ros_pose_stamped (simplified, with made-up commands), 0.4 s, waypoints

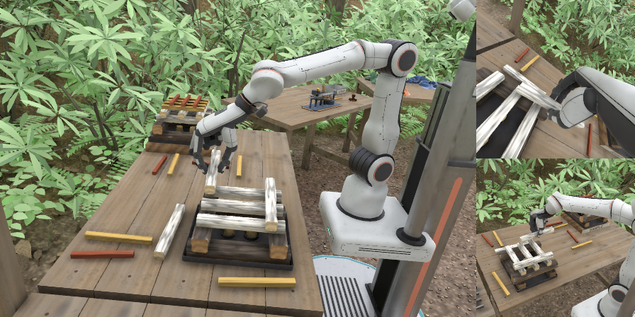R 583 188 161, 0 0 -100, 100 3 0, 21, tips 22 47 175, 33 89 178, 9 89 177, -14 60 80, -31 59 72. Base. Camera 493 1058 600, 2 -91 -42, -100 -5 6
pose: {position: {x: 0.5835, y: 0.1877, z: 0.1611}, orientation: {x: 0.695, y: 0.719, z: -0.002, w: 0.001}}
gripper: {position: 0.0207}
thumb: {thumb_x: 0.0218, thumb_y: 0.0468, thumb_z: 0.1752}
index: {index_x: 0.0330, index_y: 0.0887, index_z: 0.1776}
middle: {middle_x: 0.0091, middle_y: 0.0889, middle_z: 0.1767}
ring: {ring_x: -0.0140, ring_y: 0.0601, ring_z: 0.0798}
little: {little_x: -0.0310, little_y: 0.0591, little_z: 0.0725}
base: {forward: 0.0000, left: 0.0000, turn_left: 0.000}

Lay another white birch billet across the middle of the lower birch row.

pose: {position: {x: 0.5217, y: 0.2598, z: 0.1652}, orientation: {x: 0.702, y: 0.712, z: -0.005, w: -0.002}}
gripper: {position: 0.0058}
thumb: {thumb_x: 0.0237, thumb_y: 0.0640, thumb_z: 0.1698}
index: {index_x: 0.0324, index_y: 0.0798, index_z: 0.1745}
middle: {middle_x: 0.0086, middle_y: 0.0804, middle_z: 0.1733}
ring: {ring_x: -0.0144, ring_y: 0.0597, ring_z: 0.0800}
little: {little_x: -0.0304, little_y: 0.0590, little_z: 0.0724}
